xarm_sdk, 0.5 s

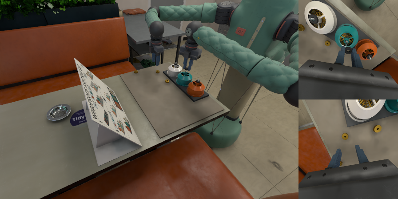R 682 -270 858, -1 0 -100, 14 99 0, 44. L 607 -60 892, 0 0 -100, -24 97 0, 20. Base. Camera 1242 449 1351, -43 -60 -68, -82 57 1
right.set_servo_cartesian([681.8, -269.7, 857.9, -180.0, -0.6, 171.8])
right.set_gripper_position(342)
left.set_servo_cartesian([607.5, -59.9, 892.4, 179.7, 0.1, -165.9])
left.set_gripper_position(157)
base.move(0.0, 0.0, 0.0)

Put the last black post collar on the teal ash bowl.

right.set_servo_cartesian([769.9, -343.5, 828.6, -179.9, -0.2, 190.6])
left.set_servo_cartesian([596.6, -72.2, 894.8, 179.9, 0.0, -166.0])
left.set_gripper_position(3)
